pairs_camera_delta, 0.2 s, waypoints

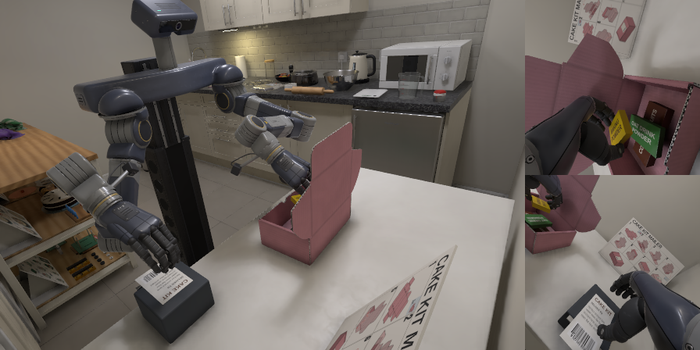R -213 171 614, 26 89 37, 86 -5 -50, 65, tips 15 7 124, 21 86 126, 4 87 126, -13 87 122, -27 89 109. L 123 60 807, 57 64 52, -43 -30 85, 40, tips 14 -18 124, 21 -73 125, 5 -72 125, -12 -67 122, -28 -69 109. Base. Camera 546, -11 -89 -45

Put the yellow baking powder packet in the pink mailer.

R: position x=+0 y=+0 z=+0 grip=-1 thumb thumb_x=+0 thumb_y=+0 thumb_z=+0 index index_x=+0 index_y=+0 index_z=+0 middle middle_x=+0 middle_y=+0 middle_z=+0 ring ring_x=+0 ring_y=+0 ring_z=+0 little little_x=+0 little_y=+0 little_z=+0 | L: position x=+1 y=+20 z=+12 rotation rx=-0.3 ry=+0.2 rz=+0.2 grip=-15 thumb thumb_x=+2 thumb_y=-14 thumb_z=-2 index index_x=-1 index_y=+9 index_z=-2 middle middle_x=+0 middle_y=+2 middle_z=+0 little little_x=+0 little_y=+0 little_z=+0 | base forward=+0 left=+0 turn_left=+0.0
